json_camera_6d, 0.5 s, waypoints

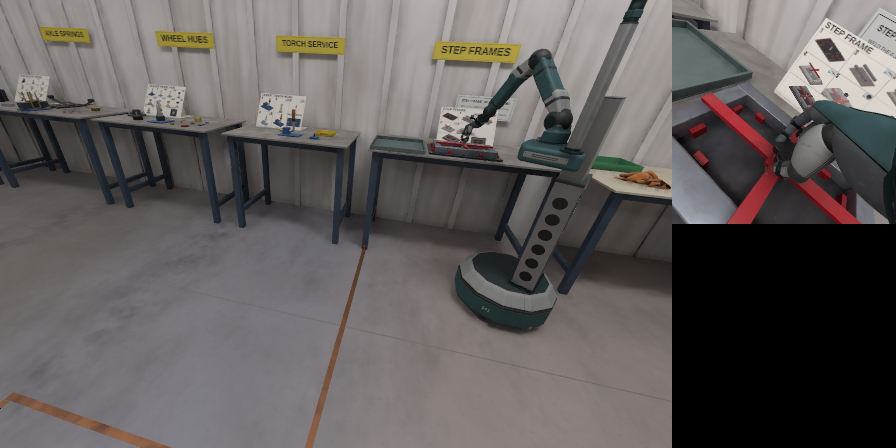R 890 -594 1954, -32 83 46, 2 -48 88, 14, tips 5 25 123, 20 63 125, 6 45 63. Base. Camera 1313, 5 -88 -48
{"arm": {"position": [0.890, -0.594, 1.954], "rotation": [-0.948, -0.287, -0.135, 0.019, -0.478, 0.878], "gripper": 0.014, "thumb": [0.005, 0.025, 0.123], "index": [0.020, 0.063, 0.125], "middle": [0.006, 0.045, 0.063]}, "base": [0.000, 0.000, 0.000]}

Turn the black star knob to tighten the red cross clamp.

{"arm": {"position": [0.903, -0.595, 1.958], "rotation": [-0.955, -0.265, -0.134, 0.009, -0.476, 0.879], "gripper": 0.001, "thumb": [0.005, 0.024, 0.123], "index": [0.019, 0.064, 0.125], "middle": [0.006, 0.045, 0.062]}, "base": [0.000, 0.000, -0.001]}
